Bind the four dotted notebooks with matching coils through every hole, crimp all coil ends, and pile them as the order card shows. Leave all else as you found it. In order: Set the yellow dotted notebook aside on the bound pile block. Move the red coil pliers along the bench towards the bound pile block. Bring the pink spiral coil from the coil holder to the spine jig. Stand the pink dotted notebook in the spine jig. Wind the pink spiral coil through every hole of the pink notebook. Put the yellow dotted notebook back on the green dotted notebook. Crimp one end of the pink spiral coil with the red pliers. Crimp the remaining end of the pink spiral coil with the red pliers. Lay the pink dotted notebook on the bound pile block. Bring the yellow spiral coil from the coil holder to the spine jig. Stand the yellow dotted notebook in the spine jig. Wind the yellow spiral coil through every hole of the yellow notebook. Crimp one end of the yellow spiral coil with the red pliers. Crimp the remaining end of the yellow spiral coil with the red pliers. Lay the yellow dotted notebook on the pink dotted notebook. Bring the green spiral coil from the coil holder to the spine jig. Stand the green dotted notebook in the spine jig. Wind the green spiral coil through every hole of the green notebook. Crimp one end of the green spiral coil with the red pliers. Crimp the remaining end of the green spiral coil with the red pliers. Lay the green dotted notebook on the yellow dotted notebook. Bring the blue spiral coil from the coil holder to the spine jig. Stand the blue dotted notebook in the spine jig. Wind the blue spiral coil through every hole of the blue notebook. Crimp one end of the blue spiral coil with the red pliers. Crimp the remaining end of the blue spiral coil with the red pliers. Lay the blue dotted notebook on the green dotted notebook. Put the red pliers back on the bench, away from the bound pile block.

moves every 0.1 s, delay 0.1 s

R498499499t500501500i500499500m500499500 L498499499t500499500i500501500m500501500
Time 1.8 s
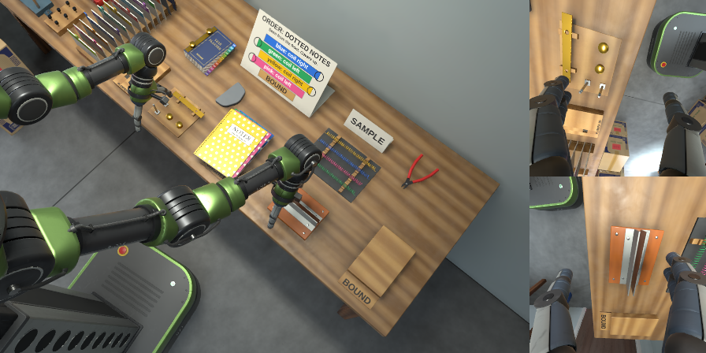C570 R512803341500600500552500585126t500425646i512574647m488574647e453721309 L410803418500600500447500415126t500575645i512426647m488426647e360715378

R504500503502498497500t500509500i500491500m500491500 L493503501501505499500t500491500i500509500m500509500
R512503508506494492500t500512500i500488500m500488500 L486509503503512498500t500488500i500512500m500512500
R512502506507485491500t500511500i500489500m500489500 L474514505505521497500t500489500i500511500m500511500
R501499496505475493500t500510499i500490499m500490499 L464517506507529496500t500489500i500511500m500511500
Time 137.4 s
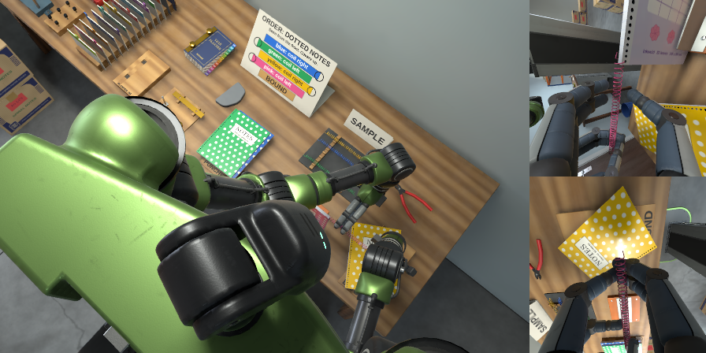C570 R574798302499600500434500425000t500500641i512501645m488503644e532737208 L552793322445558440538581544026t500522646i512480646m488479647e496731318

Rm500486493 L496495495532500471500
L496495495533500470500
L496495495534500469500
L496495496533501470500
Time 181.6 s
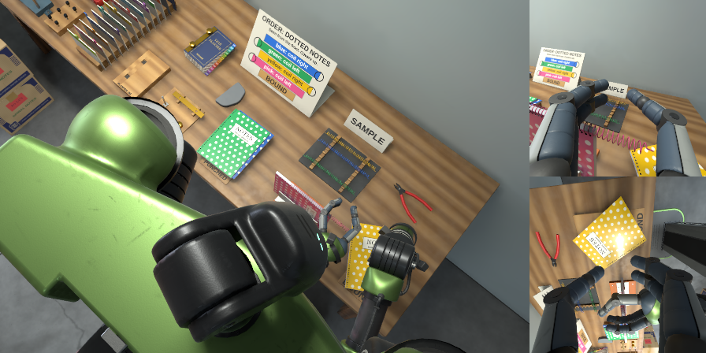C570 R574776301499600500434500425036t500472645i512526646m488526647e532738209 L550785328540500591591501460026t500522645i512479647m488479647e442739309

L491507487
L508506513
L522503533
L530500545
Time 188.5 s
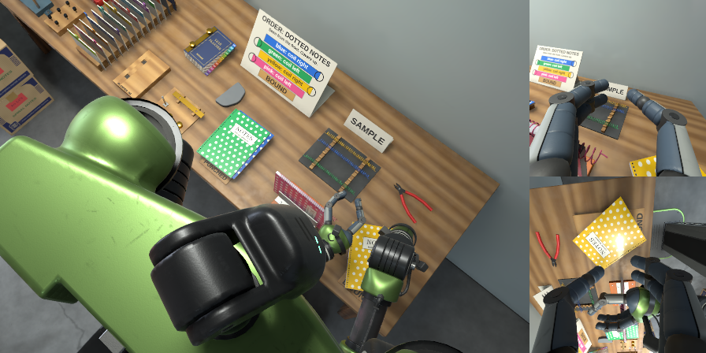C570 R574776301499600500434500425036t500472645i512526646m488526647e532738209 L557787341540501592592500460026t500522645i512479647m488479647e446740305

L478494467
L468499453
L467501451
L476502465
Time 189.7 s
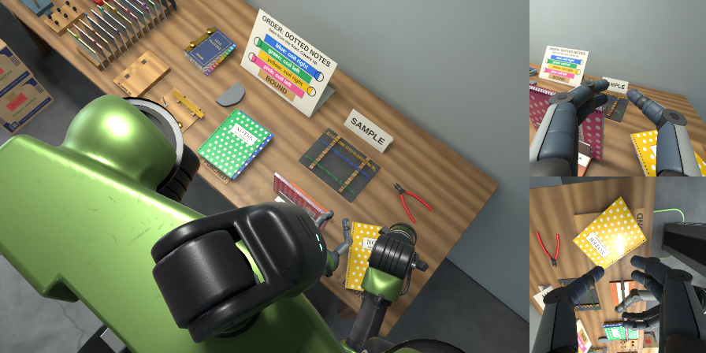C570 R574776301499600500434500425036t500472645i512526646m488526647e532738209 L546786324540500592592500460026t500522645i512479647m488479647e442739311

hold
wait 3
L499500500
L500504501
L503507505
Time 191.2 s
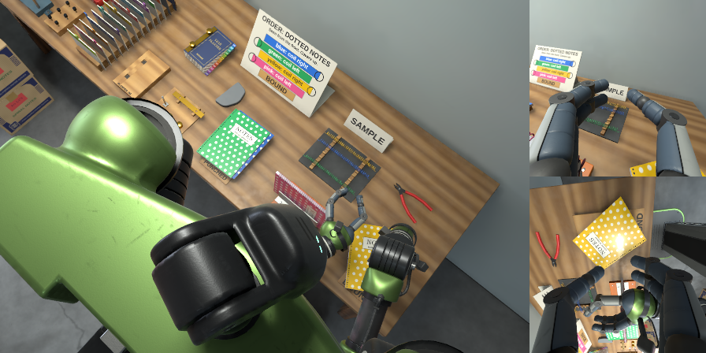C570 R574777301499600500434500425036t500472645i512526646m488526647e532738209 L558786341540501592592500460026t500522645i512479647m488479647e446740305

L468498453
L467501451
L475502466
L487501481
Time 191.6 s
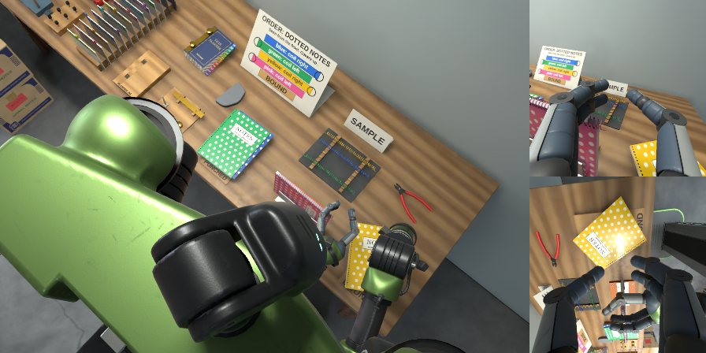C570 R574776301499600500434500425036t500472645i512526646m488526647e532738209 L548785327541500591591500459026t500522645i512479647m488479647e442739310

hold
hold
L500500500
hold
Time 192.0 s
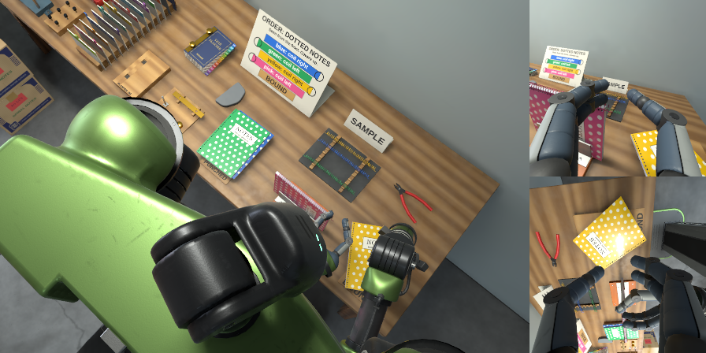C570 R574776302499600500434500425036t500472645i512526646m488526647e532738209 L546786324540500592592500460026t500522645i512479647m488479647e442739311

hold
hold
L501504501
L504507504
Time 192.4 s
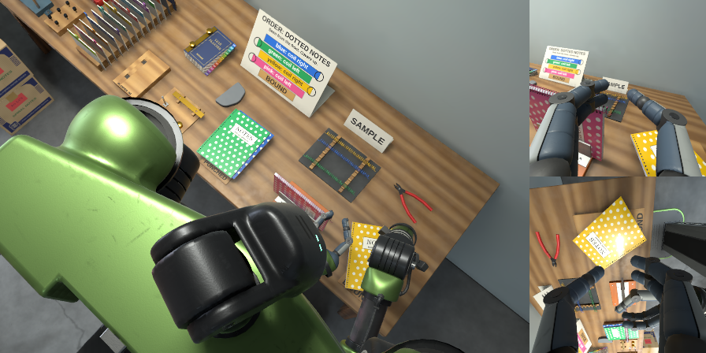C570 R574776301499600500434500425036t500472645i512526646m488526647e532738209 L546786324540500592592500460026t500522645i512479647m488479647e442739311

L511507515
L518503526
L523501535
L523500537
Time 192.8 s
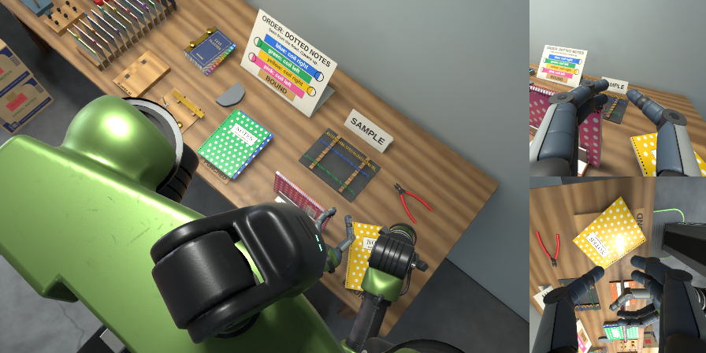C570 R574776301499600500434500425036t500472645i512526646m488526647e532738209 L550787329540500592592500460026t500522645i512479647m488479647e444740308

L516496527500501500500
L507492512
L493492490
L482495473
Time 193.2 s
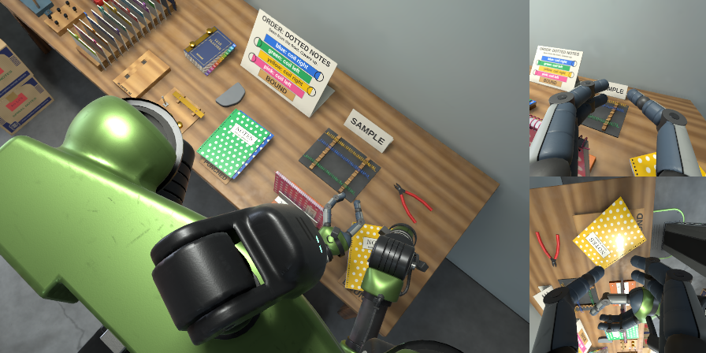C570 R574777301499600500434500425036t500472645i512526646m488526647e532738209 L555786337540500591591500460026t500522645i512479647m488479647e444740306

L474499463
L473502462
L481502473
hold
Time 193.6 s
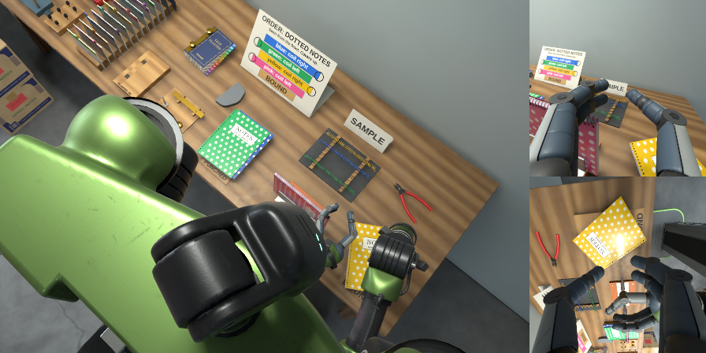C570 R574776301499600500434500425036t500472645i512526646m488526647e532738209 L548785326541500591591500459026t500522645i512479647m488479647e442739310

L497500496
hold
hold
hold
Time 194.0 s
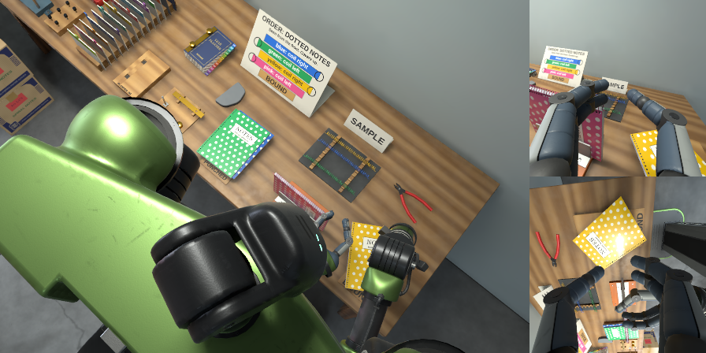C570 R574776302499600500434500425036t500472645i512526646m488526647e532738209 L547786324541500591591500459026t500522645i512479647m488479647e442739311

hold
L500501500
L500504501
L502507504500499501500
L505506509
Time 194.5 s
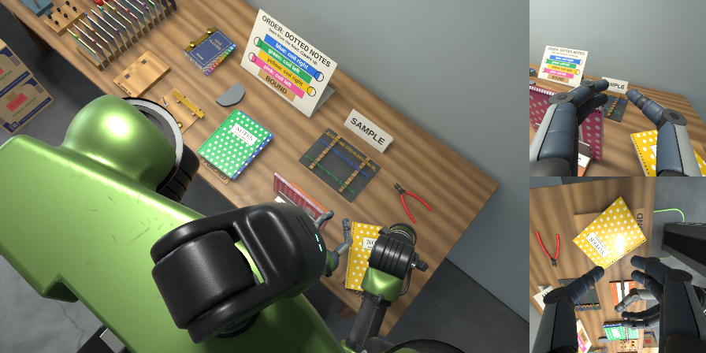C570 R574776301499600500434500425036t500472645i512526646m488526647e532738209 L547787324541500591591500459026t500522645i512479647m488479647e442739310

L508504513
L507501511
hold
L500497502
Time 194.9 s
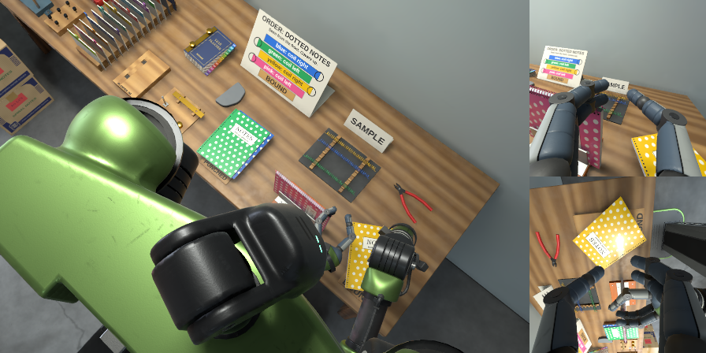C570 R574776301499600500434500425036t500472645i512526646m488526647e532738209 L549787328540500592592501460026t500522645i512479647m488479647e443740309

L498493498m500499500
L494493492
L490496485
L491499487
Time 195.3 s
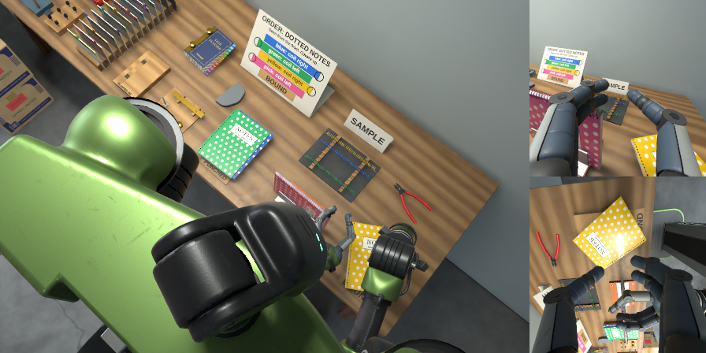C570 R574776302499600500434500425036t500472645i512526646m488526647e532738209 L548786326540500592592501460026t500522645i512479647m488479647e442739310

L494500491
hold
hold
hold
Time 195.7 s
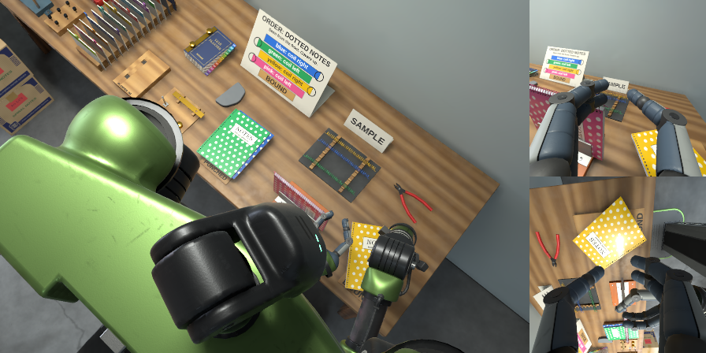C570 R574776301499600500434500425036t500472645i512526646m488526647e532738209 L546786324540500592592501460026t500522645i512479647m488479647e442739311

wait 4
R501500498500501500500m500499500 L499499500499500499500t500501500i500499500
R510503490499506500500t500501500i500499500 L497498502494499494500t500503500i500497500m500497500
R522507480498512500500t500508499i500494499m500494499 L494496504487498488500
R535511468497519500500t500501500i500499500m500499500 L490495506478496481500m500498500
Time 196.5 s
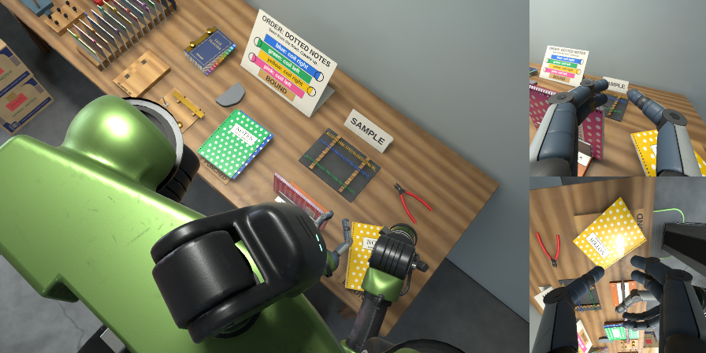C570 R576777300499600500431499427035t500473645i512526646m488526647e531737209 L546785324540502592592496460029t500524645i512478647m488477647e441739311

R543513460497523500500t500508498i500493498m500493498 L487493508471494476500
R546514454497525500500t500499501i500501501m500501501 L486492509466493472500
R547514451497526500500t500505499i500497499m500496499 L484492510464493470500
R546513449498526499500t500497501i500502501m500502501 L484492510464493469500
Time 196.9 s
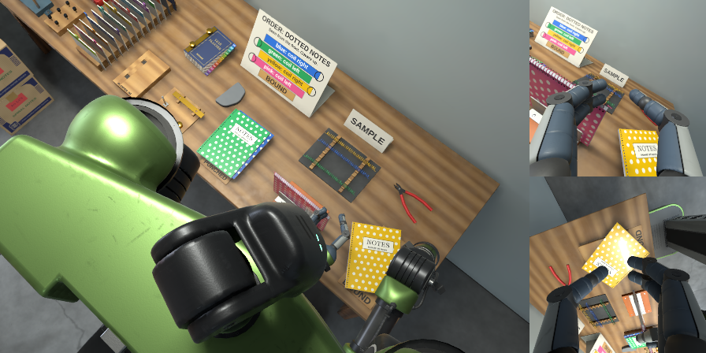C570 R590781287498600497415497447027t500478645i512522646m488522646e525737211 L542784327537522590588460474032t500525645i512476647m488476647e436738313

R546513448499527498500t500498501 L483492511464493469500
R545513447500527497500 L484492511464493469500
R545514447500527497500 L484492511464493470500
R544515447501526497500 L484492511464493470500
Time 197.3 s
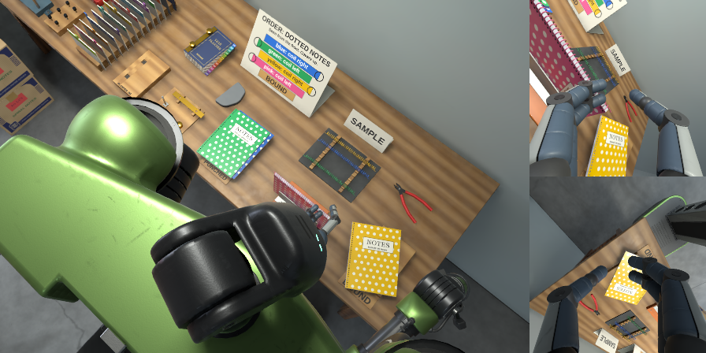C570 R605786270498600497403497476029t500476645i512523646m488523646e520737218 L537782330542544579568427505032t500525645i512476647m488476647e427735316

R542516448501525498500 L484493509464492471500t500499500i500501500m500501500
R537516454502522498500 L487496501466488474500
R530514463501518498500 L491500491468484479500
R519509476501512498500 L497504482470481485500
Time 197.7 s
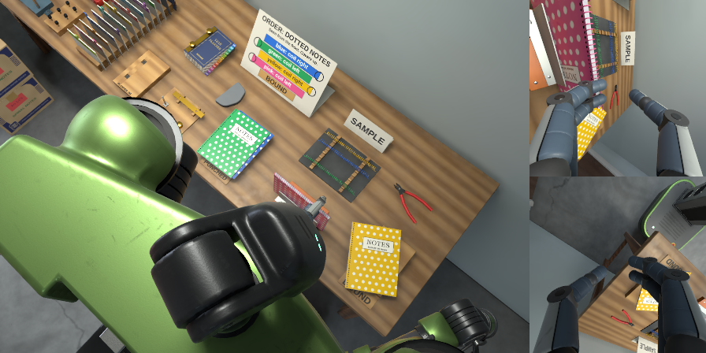C570 R619791254499600500400499503030t500476646i512523646m488523647e522738225 L532780332552558562539419543031t500524645i512477647m488477647e420732317

R510505488500506499500 L500508477470479489500
L502510475470477491500
L503511475470477492500
L505512477470477492500
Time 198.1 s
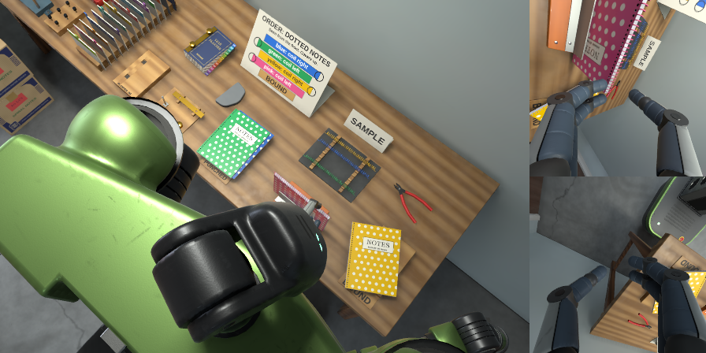C570 R623793250500600500401500511030t500476646i512523646m488523647e523739226 L532783325547571552514436576030t500524645i512477647m488477647e428735317

L507514479470477491500
L508515481470476491500
L510516482470477491500
L511517484470477491500
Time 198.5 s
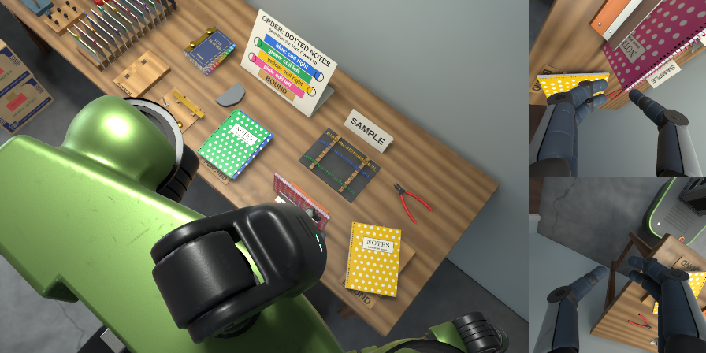C570 R623793250500600500401500511030t500476646i512523646m488523647e523739226 L534788318544582537485466593030t500524645i512477647m488477647e434737313

L513518486470477490500
L514519488470476490500
L515520489471476490500
L516521490471477490500
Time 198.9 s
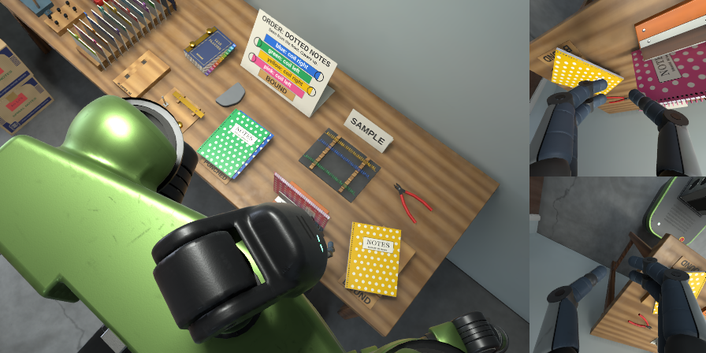C570 R623793250500600500401500511030t500476646i512523646m488523647e523739226 L539795313546587520458502591030t500524645i512477647m488477647e439739309

L516522492471477489500
L518522494471477488500
L518522495471477488500
L519522496471477487500
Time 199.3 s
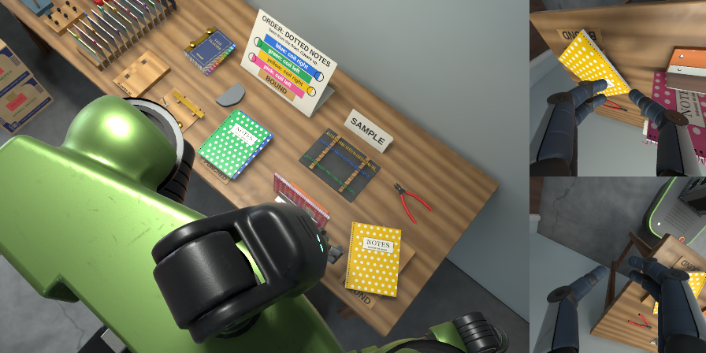C570 R623793250500600500401500511030t500476646i512523646m488523647e523739226 L545802310554584504438536570030t500524645i512477647m488477647e441739305

L520522498471477487500
L520523499472477486500
L520522500472478486500
L517520501476481487500
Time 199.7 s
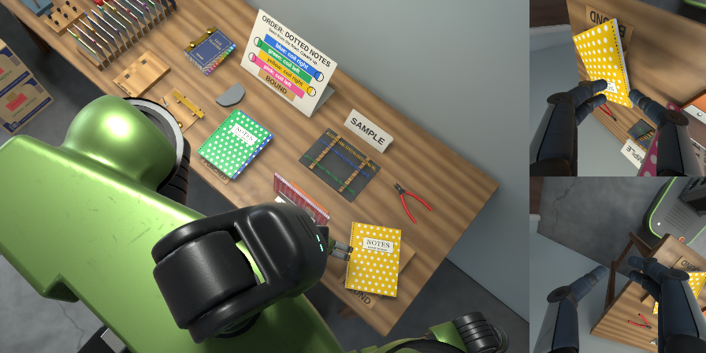C570 R623793250500600500401500511030t500476646i512523646m488523647e523739226 L552810309567574494432564535030t500524645i512477647m488477647e443740303

L514516501480485489500
L508510501488490493500
hold
hold
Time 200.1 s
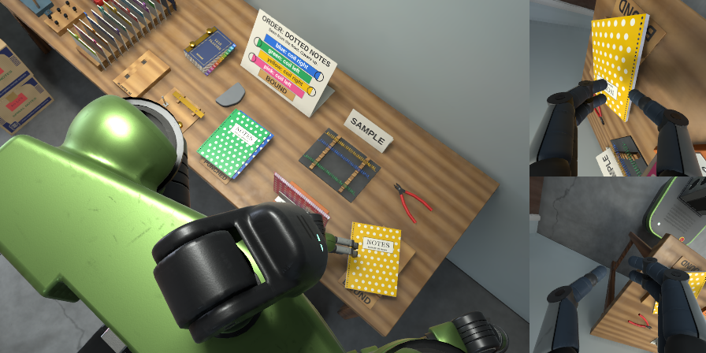C570 R623793250500600500401500511030t500476646i512523646m488523647e523739226 L557815309576564491436577509030t500524645i512477647m488477647e444740302

hold
hold
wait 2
L504505501499504500500
L508512502499507500500
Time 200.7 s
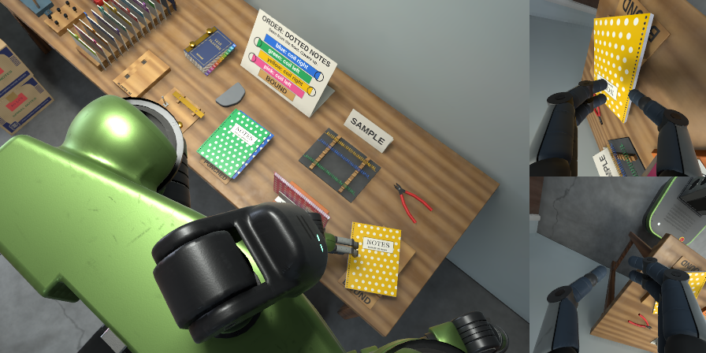C570 R623793250500600500401500511030t500476646i512523646m488523647e523739226 L557815309576564491436577508030t500524645i512477647m488477647e445740302

L508520502499507500500
L505525501
L506523499
L509517498
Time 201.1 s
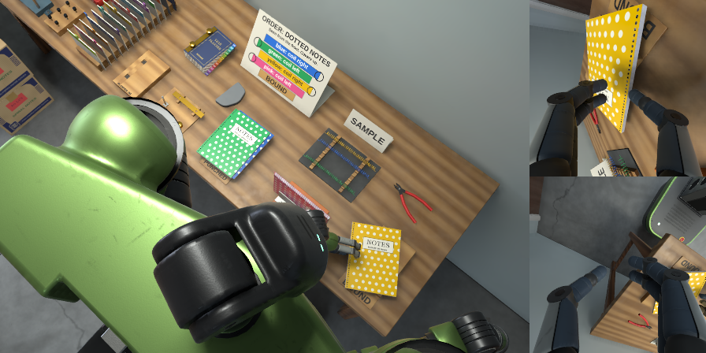C570 R623793250500600500401500511030t500476646i512523646m488523647e523739226 L560823309575564485437577511030t500524645i512477647m488477647e450740303

L513510497
L514505497
L510502497
hold
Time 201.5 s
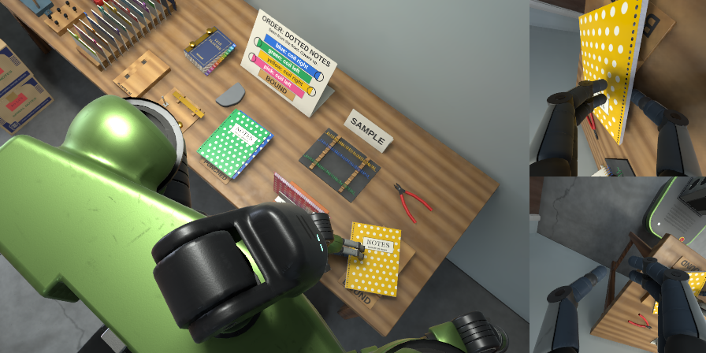C570 R623793250500600500401500511030t500476646i512523646m488523647e523739226 L565825309576564486437577511030t500524645i512477647m488477647e456741303

hold
Lt500496500i500505500m500505500
Lt500495500i500506500
Lt500495500m500505500
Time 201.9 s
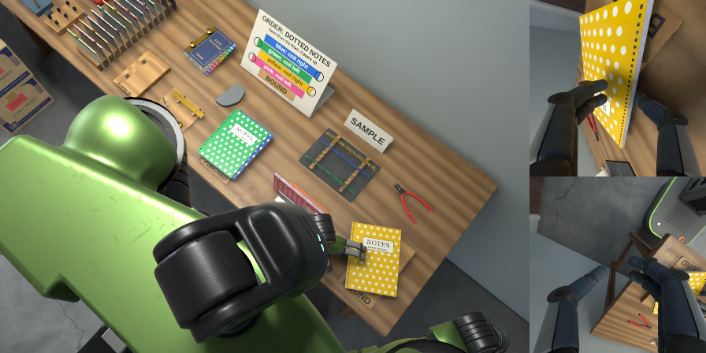C570 R623793250500600500401500511030t500476646i512523646m488523647e523739226 L565826308575564486437577511025t500522646i512480647m488480647e456741304

Lt500501500i500506500m500506500
Li500506500m500505500
Li500506500m500506500
Li500506500m500506500
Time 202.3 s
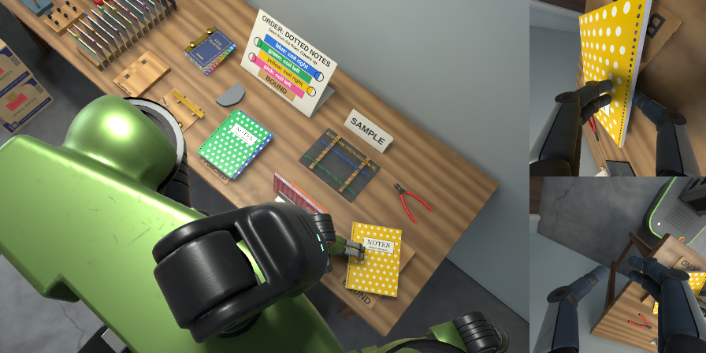C570 R623793250500600500401500511030t500476646i512523646m488523647e523739226 L565826308575564486437577511020t500523646i512487647m488486647e456741304

Li500506500m500506500
Li500506500m500506500
Li500501500m500506500
Lt500495498i500504498m500504498
Lt500485495i500511495m500510495
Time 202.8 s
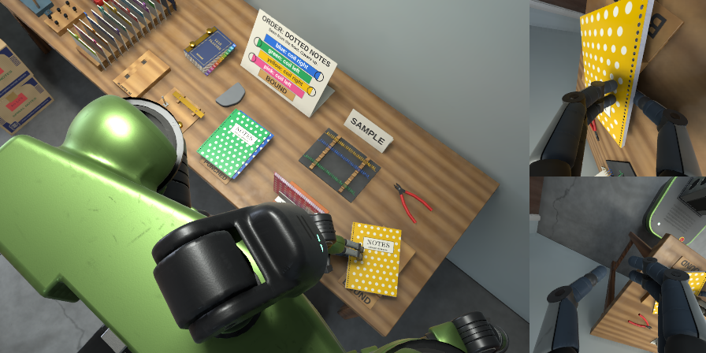C570 R623793250500600500401500511030t500476646i512523646m488523647e523739226 L565825308576564486437577511014t500522645i512492647m488491647e456741304

Lt500477490i500517491m500516491
Lt500475489i500519490m500518490
Lt500477490
hold
L499502500m500519491
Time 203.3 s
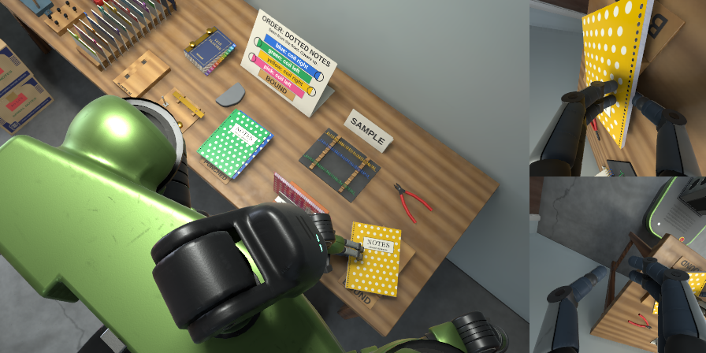C570 R623793250500600500401500511030t500476646i512523646m488523647e523739226 L565825308577562485439578511011t500520644i512492646m488492646e456741303

hold
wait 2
L501489499501500504500
L504477499
L509465498501499505500
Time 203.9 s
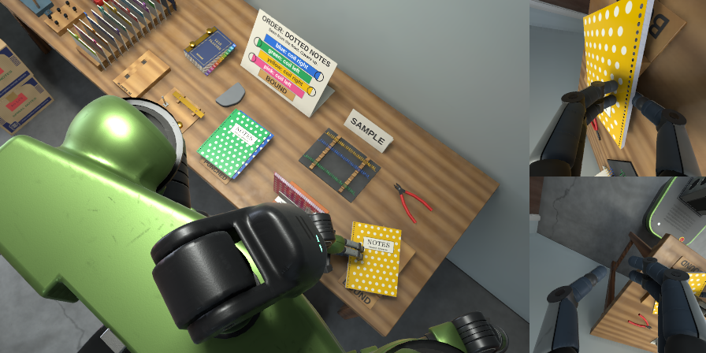C570 R623793250500600500401500511030t500476646i512523646m488523647e523739226 L566822308576563486438577511009t500518644i512493646m488493646e455741303

L513461497
L517459496
L519457496501500501500t500482493m500515492
L514449497
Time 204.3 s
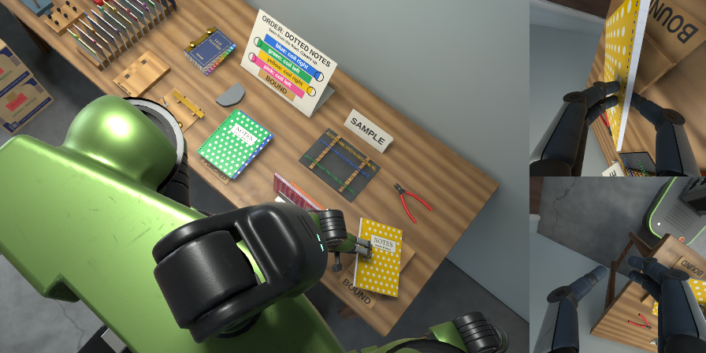C570 R623793250500600500401500511030t500476646i512523646m488523647e523739226 L571809307574566487435575511003t500515643i512495645m488495645e457741304

L506443500500499500500i500516492m500516491
L488444510500491500500
L472451521500483499500
L459460530500477499500t500485494i500518491m500517491
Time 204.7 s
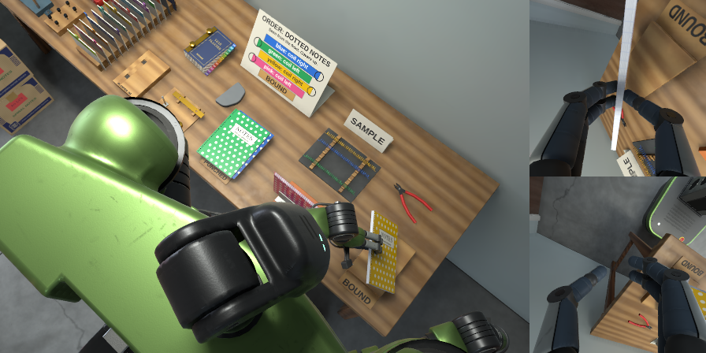C570 R623793250500600500401500511030t500476646i512523646m488523647e523739226 L570791310575566493434575506002t500514642i512495646m488495645e454741303

L453466535500475498500
L451471537500474498500
L451474538500473498500
L451476538500473498500
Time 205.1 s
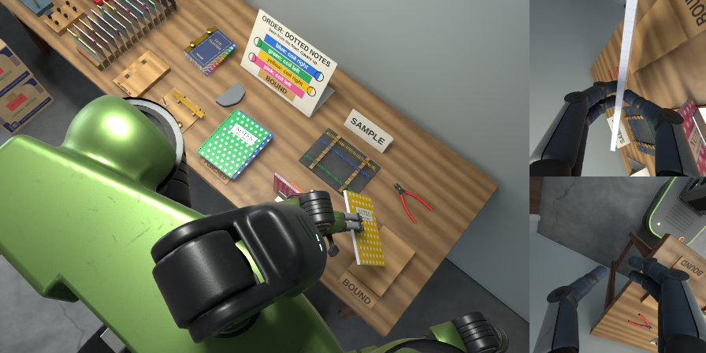C570 R623793250500600500401500511030t500476646i512523646m488523647e523739226 L554781323575565515436576487002t500514643i512495646m488495645e439739300

L451477538500473498500
L450478538501473499500
L450479538501473499500
R499499499 L451479538502472499500
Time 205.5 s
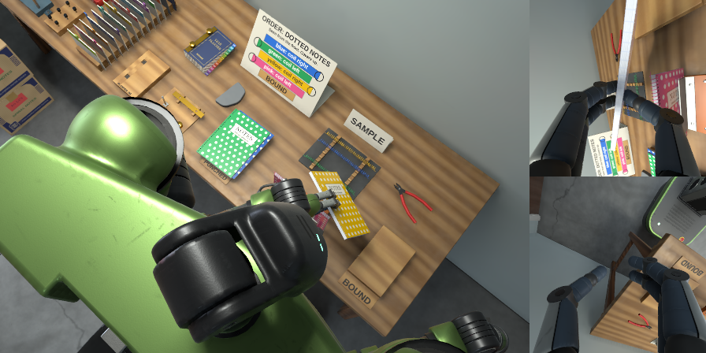C570 R623793250500600500401500511030t500476646i512523646m488523647e523739226 L537774336567564537444577468002t500514643i512495646m488495645e428736294

L453480538502472500500
L459482534502475500500
L466486527502479501500
L479491517502487500500
